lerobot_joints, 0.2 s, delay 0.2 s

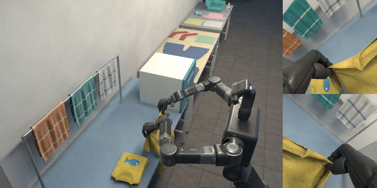R joints 83 52 -90 101 -134 58 -120, 571 -235 202, 14 1 -99, 99 3 14, 0, tips 15 40 124, 21 51 126, 4 48 126, -13 47 122, -28 49 109. L joints 86 24 -94 94 41 -71 78, 571 38 202, 14 0 -99, -99 4 -14, 0, tips 12 -45 123, 22 -50 126, 2 -54 127, -13 -47 122, -28 -49 109. Torso joints 337. Base. Camera 82 1191 1439, 34 -74 -58, -91 -41 -2
{"right_j1.pos": 83.3, "right_j2.pos": 52.3, "right_j3.pos": -89.8, "right_j4.pos": 101.5, "right_j5.pos": -133.8, "right_j6.pos": 57.6, "right_j7.pos": -119.6, "right_grip.pos": 0, "right_thumb_x.pos": 15.2, "right_thumb_y.pos": 39.6, "right_thumb_z.pos": 124.5, "right_index_x.pos": 21.3, "right_index_y.pos": 51.0, "right_index_z.pos": 125.9, "right_middle_x.pos": 4.4, "right_middle_y.pos": 48.3, "right_middle_z.pos": 125.8, "right_ring_x.pos": -12.7, "right_ring_y.pos": 46.5, "right_ring_z.pos": 121.8, "right_little_x.pos": -28.0, "right_little_y.pos": 49.3, "right_little_z.pos": 109.3, "left_j1.pos": 86.0, "left_j2.pos": 23.6, "left_j3.pos": -93.7, "left_j4.pos": 94.2, "left_j5.pos": 40.9, "left_j6.pos": -71.5, "left_j7.pos": 78.4, "left_grip.pos": 0, "left_thumb_x.pos": 11.7, "left_thumb_y.pos": -45.4, "left_thumb_z.pos": 123.3, "left_index_x.pos": 22.1, "left_index_y.pos": -50.2, "left_index_z.pos": 125.6, "left_middle_x.pos": 2.3, "left_middle_y.pos": -53.5, "left_middle_z.pos": 127.2, "left_ring_x.pos": -12.8, "left_ring_y.pos": -47.4, "left_ring_z.pos": 121.8, "left_little_x.pos": -28.0, "left_little_y.pos": -48.8, "left_little_z.pos": 109.4, "t1.pos": 336.8, "forward.pos": 0.0, "left.pos": 0.0, "turn_left.pos": 0.0}

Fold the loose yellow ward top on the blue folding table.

{"right_j1.pos": 97.0, "right_j2.pos": 50.9, "right_j3.pos": -108.1, "right_j4.pos": 101.5, "right_j5.pos": -131.2, "right_j6.pos": 50.9, "right_j7.pos": -112.0, "right_grip.pos": 0, "right_thumb_x.pos": 22.1, "right_thumb_y.pos": 83.6, "right_thumb_z.pos": 97.1, "right_index_x.pos": 18.3, "right_index_y.pos": 23.4, "right_index_z.pos": 111.7, "right_middle_x.pos": 5.0, "right_middle_y.pos": 34.8, "right_middle_z.pos": 117.7, "right_ring_x.pos": -12.6, "right_ring_y.pos": 47.0, "right_ring_z.pos": 121.8, "right_little_x.pos": -27.9, "right_little_y.pos": 50.1, "right_little_z.pos": 109.3, "left_j1.pos": 86.1, "left_j2.pos": 23.6, "left_j3.pos": -93.6, "left_j4.pos": 94.2, "left_j5.pos": 41.0, "left_j6.pos": -71.6, "left_j7.pos": 78.4, "left_grip.pos": 0, "left_thumb_x.pos": 21.3, "left_thumb_y.pos": -86.4, "left_thumb_z.pos": 96.4, "left_index_x.pos": 17.7, "left_index_y.pos": -22.8, "left_index_z.pos": 110.8, "left_middle_x.pos": 5.2, "left_middle_y.pos": -36.3, "left_middle_z.pos": 118.1, "left_ring_x.pos": -12.8, "left_ring_y.pos": -48.1, "left_ring_z.pos": 121.8, "left_little_x.pos": -27.5, "left_little_y.pos": -49.6, "left_little_z.pos": 109.3, "t1.pos": 336.2, "forward.pos": 0.0, "left.pos": 0.1, "turn_left.pos": 0.0}
